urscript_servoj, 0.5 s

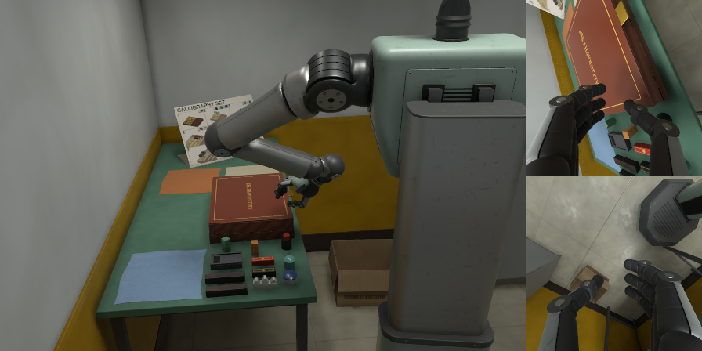R joints 86 47 -110 106 -68 -9 8, 470 -246 179, 0 0 -100, -77 64 0, 30, tips 0 -25 145, 23 23 147, 0 23 146, -23 23 146. L joints 31 58 -85 120 17 -101 120, 418 366 150, 38 63 -68, -28 -62 -73, 26, tips 0 23 145, 23 -21 147, 0 -21 147, -23 -22 147. Torso joints 911. Base. Camera -906 260 858, 90 12 -42, 12 -99 -4
servoj([1.4954, 0.8146, -1.9176, 1.8534, -1.1940, -0.1583, 0.1457]) # right
rq_move(194) # right
set_thumb([0.000, -0.025, 0.145]) # right
set_index([0.023, 0.023, 0.147]) # right
set_middle([0.000, 0.023, 0.146]) # right
set_ring([-0.023, 0.023, 0.146]) # right
servoj([0.5470, 1.0177, -1.4832, 2.0885, 0.2956, -1.7608, 2.1014]) # left
rq_move(202) # left
set_thumb([0.000, 0.023, 0.145]) # left
set_index([0.023, -0.021, 0.147]) # left
set_middle([0.000, -0.021, 0.147]) # left
set_ring([-0.023, -0.022, 0.147]) # left
set_torso([0.911])
set_base([0.000, 0.000, 0.0000])

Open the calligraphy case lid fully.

servoj([1.4956, 0.8161, -1.9175, 1.8561, -1.1938, -0.1590, 0.1465]) # right
set_index([0.023, 0.023, 0.146]) # right
set_middle([0.000, 0.023, 0.147]) # right
set_ring([-0.023, 0.022, 0.146]) # right
servoj([0.7789, 0.6872, -1.6674, 1.8444, 0.0608, -1.9086, 2.2411]) # left
set_thumb([0.000, 0.024, 0.145]) # left
set_middle([0.000, -0.020, 0.147]) # left
set_ring([-0.023, -0.021, 0.147]) # left
set_base([0.000, 0.000, -0.0006])
